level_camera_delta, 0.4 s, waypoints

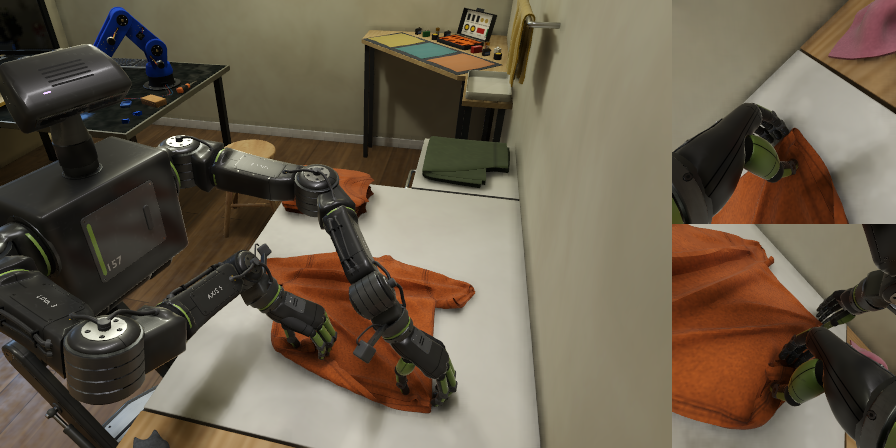R -67 749 685, 5 100 0, 99 -5 -9, 38, tips 15 20 124, 21 73 125, 4 73 125, -13 74 122, -28 76 110. L 141 761 570, -1 100 0, -94 -1 35, 40, tips 15 -19 124, 21 -74 125, 4 -75 125, -13 -75 122, -28 -77 110. Base. Camera 776, -1 56 83, 100 2 0

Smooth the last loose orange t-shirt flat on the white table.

R499500500500500500496t500505500i500498500m500499500r500495500l500494500 L499502501500500500493t501491499i500504500m500502500r500506500l500506500 B500500500
